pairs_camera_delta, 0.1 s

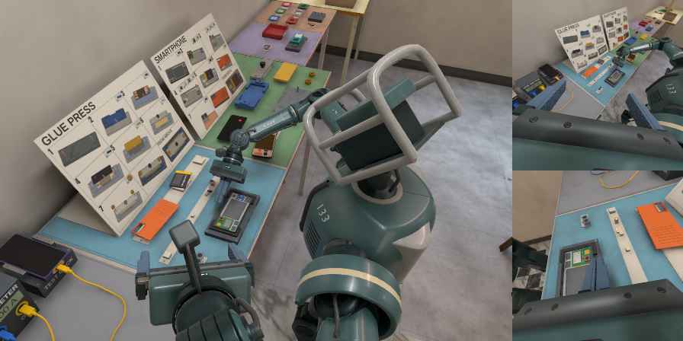R -119 94 1185, -31 93 -19, -94 -26 24, 0. L -92 121 518, -28 -19 94, 96 -4 28, 110. Base. Camera 932, 4 -74 -67

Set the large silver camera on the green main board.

R: position x=-12 y=-35 z=+33 rotation rx=-0.1 ry=+1.1 rz=+1.0 grip=+29 | L: position x=+0 y=+0 z=+0 | base forward=+0 left=+0 turn_left=+0.0
